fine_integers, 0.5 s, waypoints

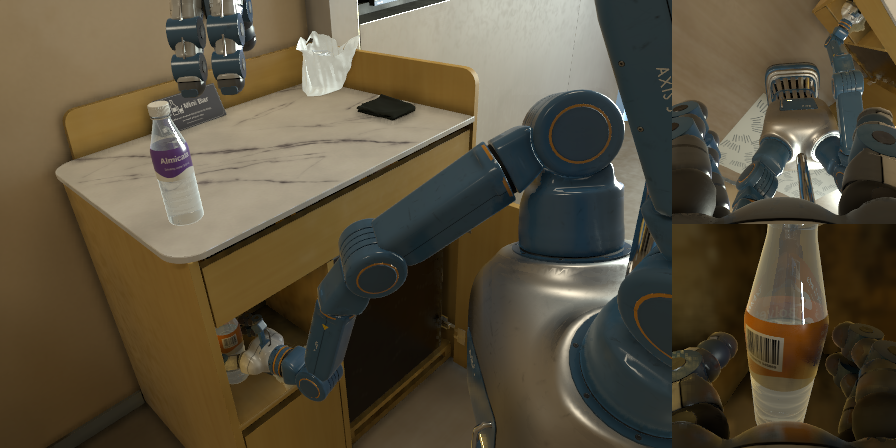R 631 -304 482, 87 -50 0, -50 -87 0, 76, tips 0 -50 116, 15 48 118, -15 49 117. L 445 56 1149, 0 0 -100, -1 -100 0, 115, tips 0 72 116, 15 -71 117, -15 -71 117. Camera 331 531 1247, 6 -86 -51, -100 -3 -8
63088,-30381,48215,19317,-5118,19282,7581,0,-4998,11578,1511,4781,11774,-1540,4905,11726,44478,5587,114860,31383,-96,30,11460,0,7197,11558,1521,-7063,11730,-1520,-7063,11730

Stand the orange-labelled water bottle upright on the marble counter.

63091,-30378,48221,19322,-5120,19283,6063,0,-4147,11580,1511,3984,11775,-1540,4072,11726,44481,5584,114874,31387,-90,31,11460,0,7197,11558,1521,-7063,11730,-1520,-7063,11730
